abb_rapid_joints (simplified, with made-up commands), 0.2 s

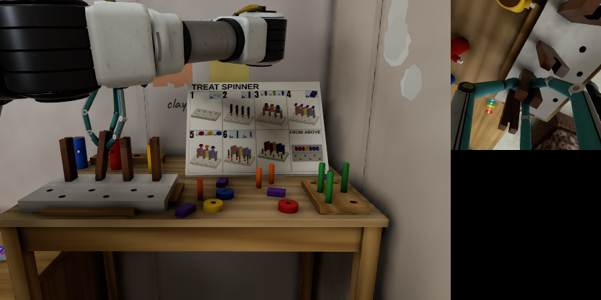R joints 103 45 -87 112 -74 88 64, 424 -62 123, -9 18 -98, -99 -7 8, 17, tips 0 -18 200, 12 6 200, -12 6 200. Torso joints 284. Camera -298 -439 287, 97 9 -24, 9 -100 -1
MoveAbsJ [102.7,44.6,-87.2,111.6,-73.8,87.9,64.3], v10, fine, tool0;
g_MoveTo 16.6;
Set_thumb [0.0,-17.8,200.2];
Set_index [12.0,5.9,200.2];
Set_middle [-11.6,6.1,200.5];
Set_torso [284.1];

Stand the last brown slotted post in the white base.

MoveAbsJ [103.4,46.2,-86.7,116.1,-76.6,86.0,67.2], v100, fine, tool0;
g_MoveTo 1.8;
Set_thumb [0.0,-11.5,198.6];
Set_index [-6.6,-0.1,193.5];
Set_middle [6.2,0.8,193.8];
